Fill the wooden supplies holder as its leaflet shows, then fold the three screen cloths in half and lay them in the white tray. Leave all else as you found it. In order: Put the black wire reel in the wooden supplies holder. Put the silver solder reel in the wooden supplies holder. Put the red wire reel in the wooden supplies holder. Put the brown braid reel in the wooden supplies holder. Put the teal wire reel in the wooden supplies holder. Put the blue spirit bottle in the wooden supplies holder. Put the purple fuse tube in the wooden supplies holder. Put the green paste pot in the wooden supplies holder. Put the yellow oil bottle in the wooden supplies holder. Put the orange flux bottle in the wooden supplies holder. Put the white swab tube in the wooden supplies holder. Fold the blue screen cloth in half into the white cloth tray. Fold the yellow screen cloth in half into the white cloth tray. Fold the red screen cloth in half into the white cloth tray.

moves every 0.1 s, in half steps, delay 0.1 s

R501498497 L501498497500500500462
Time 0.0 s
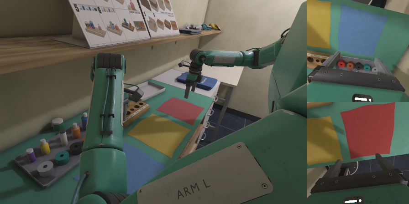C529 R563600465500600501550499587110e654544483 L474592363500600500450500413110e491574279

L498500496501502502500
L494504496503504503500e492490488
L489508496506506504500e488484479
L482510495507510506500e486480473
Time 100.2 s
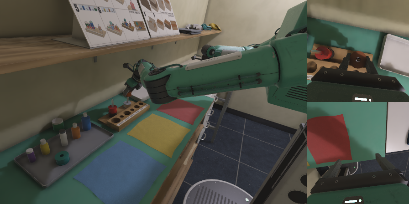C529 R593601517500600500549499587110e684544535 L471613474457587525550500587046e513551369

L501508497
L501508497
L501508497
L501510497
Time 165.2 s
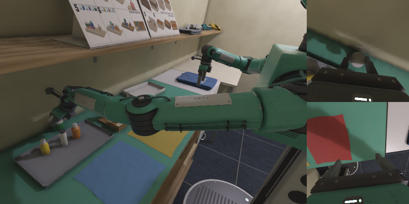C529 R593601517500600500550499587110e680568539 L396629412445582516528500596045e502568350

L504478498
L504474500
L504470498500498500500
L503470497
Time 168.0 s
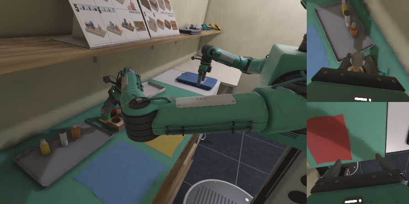C529 R593601517500600500550499587110e680568539 L452613419447582477460500592045e500564340

L540506521500484500500
L533508520500488500500
L526510515500490500500
L520510511
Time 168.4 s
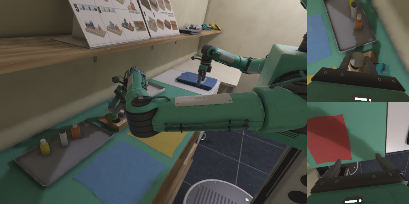C529 R593601517500600500550499587110e680568539 L460615423450582471449500586045e502567347

L511510506
L509508505
hold
hold
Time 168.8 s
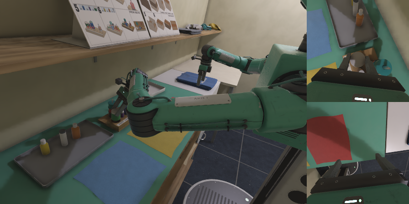C529 R593601517500600500550499587110e680568539 L463618426451582470447500585045e502569350

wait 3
L499498498
hold
L499498498
hold
hold
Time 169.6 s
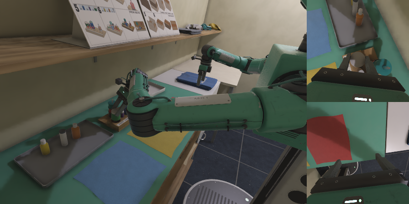C529 R593601517500600500550499587110e680568539 L463618426451582470447500585045e502569350

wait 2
L501500497
hold
L500502496
L500502496
L500504496
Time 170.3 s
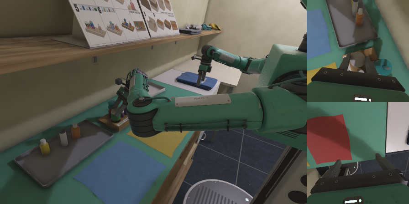C529 R593601517500600500550499587110e680568539 L463618426451582470447500585045e502569350

L503504497
L503506497
L501506497
L501508497
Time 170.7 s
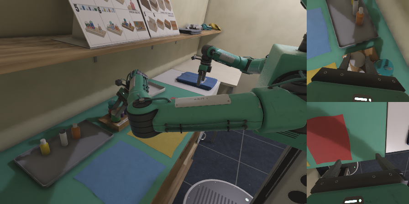C529 R593601517500600500550499587110e680568539 L463619425451582470447500585045e503570350

L501508497
L501508497
L501508497
L501510497
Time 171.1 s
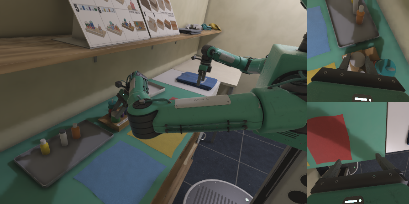C529 R593601517500600500550499587110e680568539 L463621425451582470447500585045e503570350

L501510497
L501508497
L501508497
L501508497
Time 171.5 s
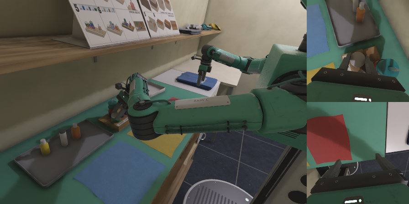C529 R593601517500600500550499587110e680568539 L463623425451582470447500585045e503572350

L501506497
L501504497
L501504497
L501504497
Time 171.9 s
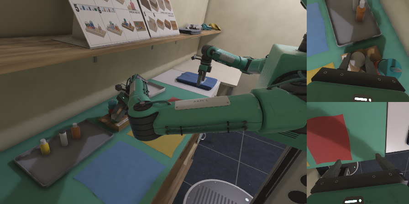C529 R593601517500600500550499587110e680568539 L463625425451582470447500585045e503572350

hold
L501504497501498497500
L501498497500500500500
hold
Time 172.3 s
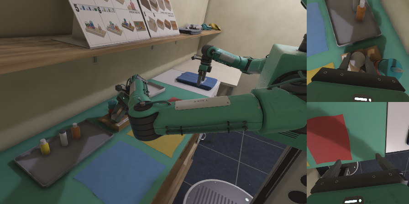C529 R593601517500600500550499587110e680568539 L463626425451582469447500585045e504573350

hold
hold
hold
hold
L501498497502498499510
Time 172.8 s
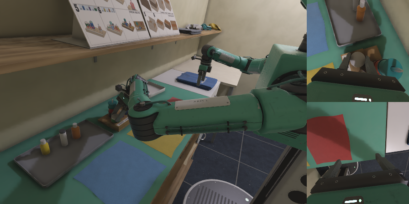C529 R593601517500600500550499587110e680569539 L463626425451582469447500585045e504573350

L501498497502498499509
hold
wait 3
L501494497
L501488497
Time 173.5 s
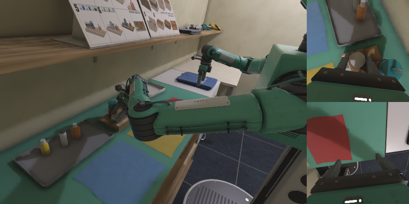C529 R593601517500600500550499587110e680568539 L463626425452582469446500584054e504573350

L499480498
L500474500500502500500
L502466499
L501462497
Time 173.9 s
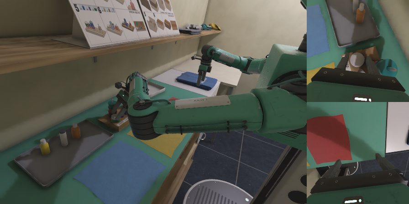C529 R593601517500600500550499587110e680568539 L463622425451582470447500585054e503571350

L497460493499502498500
L492464486
L481472473500506500500
L473482459500510500500
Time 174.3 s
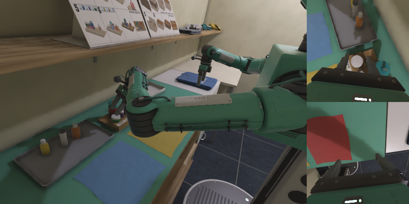C529 R593601517500600500550499587110e680568539 L462614424452582470448501585054e502568348

L463490446501512497500
L458496440501514497500
L453498433501516497500
L451498430503518497500
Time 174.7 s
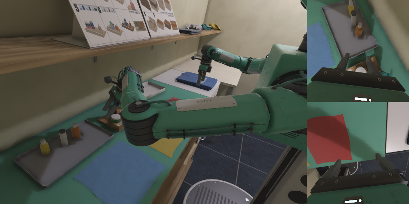C529 R593601517500600500550499587110e680568539 L453613413450583475456501590054e501565338

L450496426503518497500
L450496426501518497500
L450498426500518496500
L448498427500518496500e508484439
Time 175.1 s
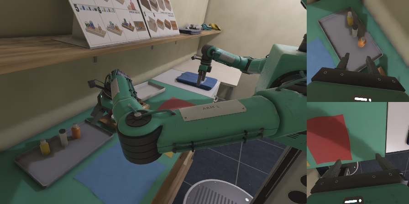C529 R593600517500600500550499587110e680568539 L443612399449584482469501595054e501564322

L448498427503516497500
L450496426503516497500
L450496426501518497500
L449498431501518497500
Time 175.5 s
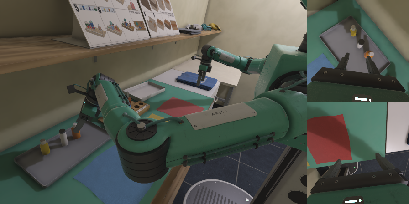C529 R593600517500600500550499587110e680569539 L432612384450586489481501598054e503561309

L446502443502518499500
L444504457502516499500
L442506473500516500500
L443508484500514500500
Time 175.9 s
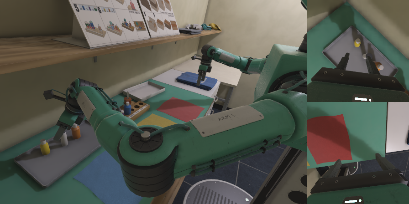C529 R593600517500600501550499587110e680569539 L420613373451587496493500600054e505560302

L448510491500512500500
L453512493501510502500
L463514495501508502500
L471516498500506500500
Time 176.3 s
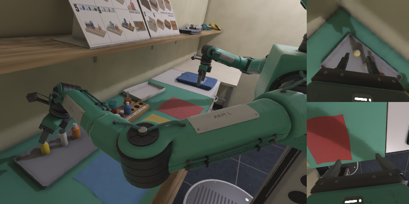C529 R593601517500600501550499587110e680569539 L410615372451587500501500600054e504561307

L478514499
L485514500
L491512500
L493508499
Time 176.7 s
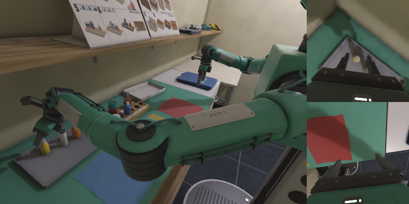C529 R593600517500600501550499587110e680569539 L404619372451587501503500600054e503562311

L497504499501500502500
hold
L502498499
hold
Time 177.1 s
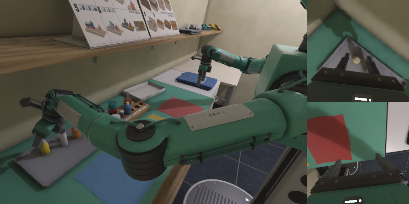C529 R593600517500600501550499587110e680569539 L403620372450587502503500600054e503563312

hold
L502502499
L504508498
L504516498
L504520498
L504522498
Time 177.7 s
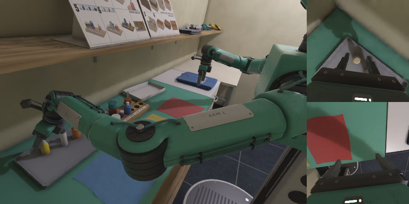C529 R593600517500600501550499587110e680569539 L403622372450587502503500600054e503564312

L503520497e498504510
L501516497
L501510497
hold
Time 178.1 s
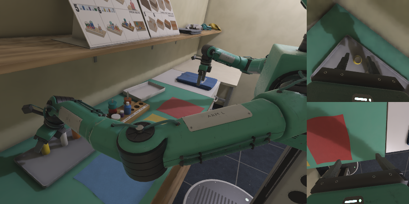C529 R593600517500600501550499587110e680568539 L403627371450587502503500600054e503565313

L502500499
hold
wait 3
L504498500
hold
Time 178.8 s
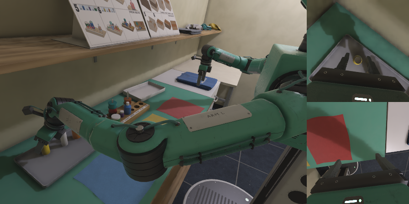C529 R593600517500600501550499587110e680568539 L403628371450587502503500600054e503565313

hold
hold
L502498499500500500495
hold
L502496499500500500495
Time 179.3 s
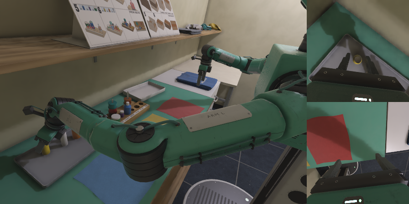C529 R593600517500600501550499587110e680568539 L404628372450587502503500600049e503565313

hold
L502498499500500500495
hold
L502498499500500500495
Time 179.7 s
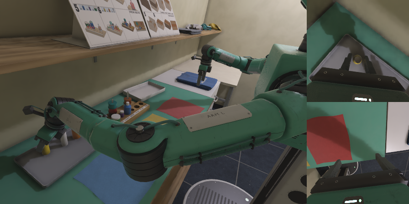C529 R593600517500600501550499587110e680568539 L404628372451587501503500600039e503565313

hold
L502498499501500502495
hold
L501498497500500500495
